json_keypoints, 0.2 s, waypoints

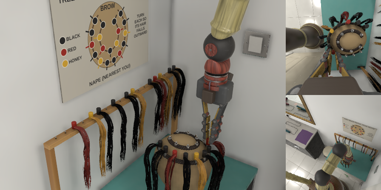R 466 25 993, -1 0 -100, 99 16 -1, 12. Base. Camera 15 746 1543, 64 -62 -45, -70 -72 0
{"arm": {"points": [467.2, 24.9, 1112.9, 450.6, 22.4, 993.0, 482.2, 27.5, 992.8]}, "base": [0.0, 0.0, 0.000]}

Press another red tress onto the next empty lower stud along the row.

{"arm": {"points": [466.2, 25.0, 1110.1, 455.6, 23.2, 990.2, 475.4, 26.4, 990.0]}}
